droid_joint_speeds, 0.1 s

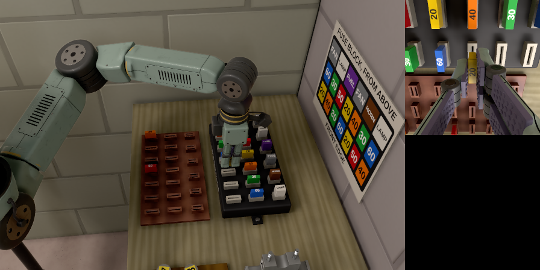R joints -69 108 82 94 71 96 -28, 713 168 103, 0 0 -100, 1 -100 0, 8. Torso joints 583. Base. Camera 587 -424 823, 7 68 -73, 100 -9 1

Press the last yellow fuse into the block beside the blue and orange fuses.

[0.00, 0.00, 0.00, 0.00, 0.00, 0.00, 0.00, 1.00, 0.000, 0.000, 0.000, 0.00]
